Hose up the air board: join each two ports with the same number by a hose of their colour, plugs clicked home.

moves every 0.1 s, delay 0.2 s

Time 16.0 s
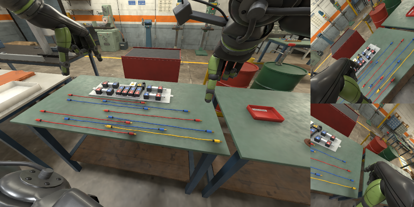C543 R526542327500600500528500596072t515488623i515606624m506544575r490540567l479539560e590509274 L434530327501600499471500404072t515512623i515394624m506456575r490460567l479461560e380518256 E517542

E449520
hold
hold
hold
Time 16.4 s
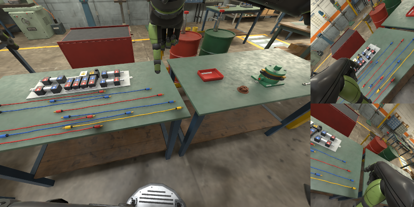C549 R499539331500600500501500600072t515488623i515606624m506544575r490540567l479539560e575507297 L411528306501600500498500400072t515512623i515394624m506456575r490460567l479461560e377516224 E501548

hold
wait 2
B500500502
B500499512
B500498528
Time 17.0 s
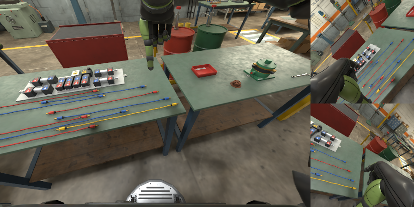C549 R497539332500600500500500600072t515488623i515606624m506544575r490540567l479539560e573507298 L409528305501600500500500400072t515512623i515394624m506456575r490460567l479461560e377516222 E500549

B500497545
B500497556
B500497560
B500497556
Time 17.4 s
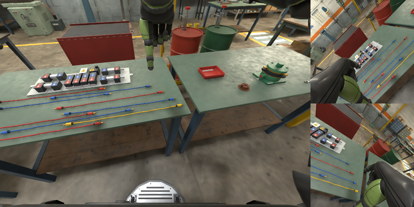C549 R497539331500600500500500600072t515488623i515606624m506544575r490540567l479539560e572507300 L409528305501600500500500400072t515512623i515394624m506456575r490460567l479461560e378516219 E500549

B500497546
B500498530
hold
hold
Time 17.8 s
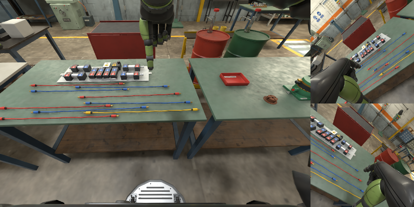C549 R497539332500600500500500600072t515488623i515606624m506544575r490540567l479539560e573507299 L409528305501600500500500400072t515512623i515394624m506456575r490460567l479461560e378516221 E500549

hold
hold
hold
hold
